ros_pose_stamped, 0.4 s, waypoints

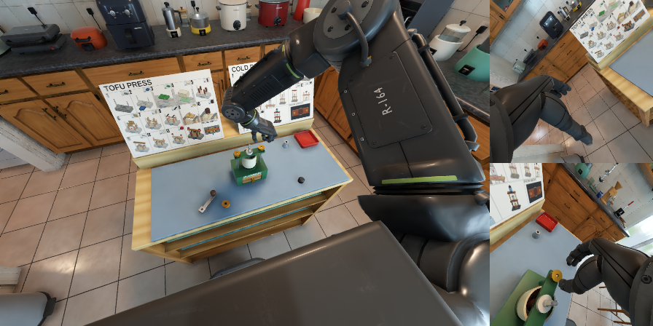R 515 -210 1008, 0 0 -100, -11 -99 0, 34, tips 13 17 104, 20 63 105, 5 64 105, -8 34 55, -18 33 50. L 325 489 1186, 0 0 -100, -100 0 0, 81, tips 13 10 103, 18 -89 104, 3 -89 105, -11 -90 102, -24 -88 86. Base. Head -17 54. Camera 122 -20 1463, 56 -17 -81, -29 -96 0
right_pose: {position: {x: 0.5155, y: -0.2096, z: 1.0078}, orientation: {x: 0.998, y: -0.056, z: 0.000, w: 0.002}}
right_gripper: {position: 0.0341}
right_thumb: {thumb_x: 0.0126, thumb_y: 0.0166, thumb_z: 0.1042}
right_index: {index_x: 0.0198, index_y: 0.0630, index_z: 0.1052}
right_middle: {middle_x: 0.0053, middle_y: 0.0636, middle_z: 0.1050}
right_ring: {ring_x: -0.0083, ring_y: 0.0337, ring_z: 0.0553}
right_little: {little_x: -0.0176, little_y: 0.0329, little_z: 0.0498}
left_pose: {position: {x: 0.3252, y: 0.4888, z: 1.1860}, orientation: {x: 0.707, y: -0.707, z: 0.000, w: 0.001}}
left_gripper: {position: 0.0806}
left_thumb: {thumb_x: 0.0126, thumb_y: 0.0103, thumb_z: 0.1033}
left_index: {index_x: 0.0178, index_y: -0.0890, index_z: 0.1043}
left_middle: {middle_x: 0.0034, middle_y: -0.0895, middle_z: 0.1053}
left_ring: {ring_x: -0.0106, ring_y: -0.0901, ring_z: 0.1021}
left_little: {little_x: -0.0237, little_y: -0.0878, little_z: 0.0858}
base: {forward: 0.0000, left: 0.0000, turn_left: 0.000}
head: {pan: -0.299, tilt: 0.949}

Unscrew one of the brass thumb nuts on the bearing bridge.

right_pose: {position: {x: 0.5159, y: -0.2104, z: 0.9679}, orientation: {x: 0.998, y: -0.056, z: 0.001, w: 0.002}}
right_gripper: {position: 0.0324}
right_thumb: {thumb_x: 0.0128, thumb_y: 0.0160, thumb_z: 0.1043}
right_index: {index_x: 0.0198, index_y: 0.0619, index_z: 0.1052}
right_middle: {middle_x: 0.0053, middle_y: 0.0624, middle_z: 0.1050}
right_ring: {ring_x: -0.0082, ring_y: 0.0331, ring_z: 0.0556}
right_little: {little_x: -0.0185, little_y: 0.0326, little_z: 0.0501}
left_pose: {position: {x: 0.3255, y: 0.4889, z: 1.1858}, orientation: {x: 0.707, y: -0.707, z: 0.000, w: 0.001}}
base: {forward: 0.0001, left: 0.0000, turn_left: 0.000}
